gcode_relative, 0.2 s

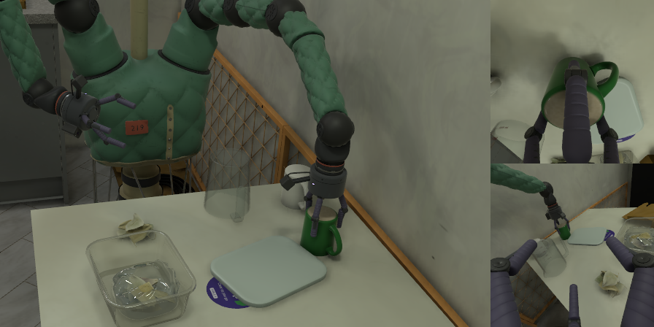R 455 -127 228, 67 73 -13, 73 -63 25, 102. L 701 286 64, 0 0 -100, 96 28 0, 76. Camera 1793 -345 867, -82 32 -47, 33 94 8

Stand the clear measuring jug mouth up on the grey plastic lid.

T2 G91 G1 X-5.8 Y2.3 Z9.0 A0.0 B-0.2 C-7.5 S51.2
